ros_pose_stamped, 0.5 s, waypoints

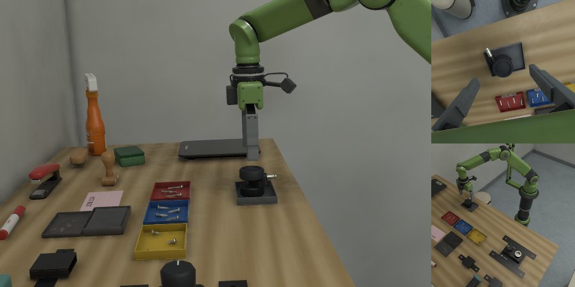R 410 -299 1002, 0 0 -100, 0 100 0, 104. Camera 492 775 1269, -1 -97 -23, -100 2 -4
pose: {position: {x: 0.4096, y: -0.2989, z: 1.0024}, orientation: {x: 0.000, y: -1.000, z: 0.000, w: 0.001}}
gripper: {position: 0.1040}

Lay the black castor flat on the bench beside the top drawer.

pose: {position: {x: 0.4083, y: -0.2994, z: 0.9708}, orientation: {x: 0.000, y: -1.000, z: 0.000, w: 0.000}}
